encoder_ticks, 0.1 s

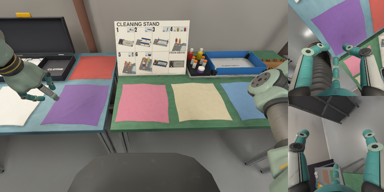R joints 75 23 29 106 19 129 -30, 174 -581 389, -70 -45 -56, 53 19 -82, 142, tips 0 -82 147, 71 41 147, -71 41 147. L joints 72 66 -48 125 -144 134 4, 429 344 179, 26 0 -97, 97 1 26, 40, tips 0 28 147, 24 -14 147, -24 -14 147. Torso joints 350. Base. Head 0 48. Camera 104 0 532, 67 0 -75, 0 -100 0
2904,2308,2379,3257,2269,3519,1710,142,0,-82,147,71,41,147,-71,41,147,2864,2802,1499,3472,406,3574,2097,40,0,28,147,24,-14,147,-24,-14,147,350,0,0,2048,2047,2594

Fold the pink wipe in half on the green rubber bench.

2796,2361,2244,3248,2253,3536,1858,142,0,-82,147,71,41,147,-71,41,147,2864,2802,1499,3473,406,3575,2097,40,0,29,147,24,-14,147,-24,-14,147,349,0,0,2048,2048,2594
